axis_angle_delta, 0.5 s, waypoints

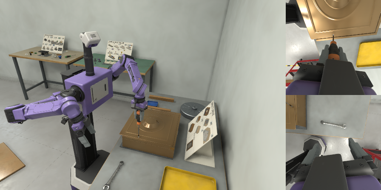R 378 -408 274, 34 16 -93, 42 -91 0, 94. L 509 -95 256, 1 -1 -100, 99 -12 1, 30. Base. Camera 942 -961 941, -38 80 -47, 89 45 3

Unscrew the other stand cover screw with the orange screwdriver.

right position: -0.1 0.0 0.0; gripper: 9.4
left position: -0.1 0.0 0.4; rotation: 0.00 0.00 -1.00 58.0; gripper: 0.0
base: 0.0 0.0 0.0
